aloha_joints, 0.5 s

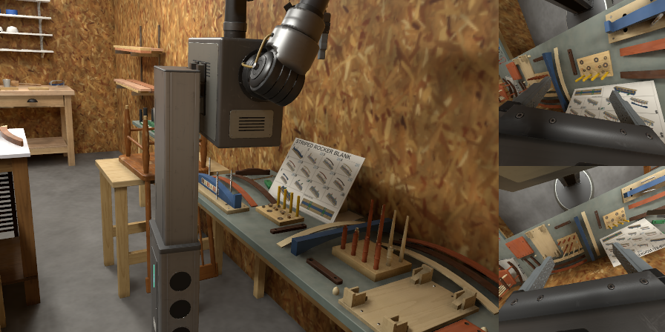R joints 154 -1 -98 103 -57 59 -152, 315 38 654, 0 0 -100, 0 100 0, 110. L joints 64 84 -68 117 -73 22 105, 349 418 312, -5 -50 -87, 33 81 -48, 110. Torso joints 895. Base. Camera -338 -1168 667, 35 90 -27, 94 -35 5
[1.110, 1.473, -1.190, 2.047, -1.276, 0.387, 1.828, 1.00, 2.694, -0.012, -1.711, 1.802, -0.996, 1.037, -2.651, 1.00, 0.895, 0.000, 0.000, 0.000]

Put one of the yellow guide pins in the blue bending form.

[1.494, 1.129, -1.659, 2.073, -1.215, 0.214, 1.880, 1.00, 2.690, -0.012, -1.708, 1.807, -0.995, 1.032, -2.646, 1.00, 0.897, 0.000, 0.000, 0.000]
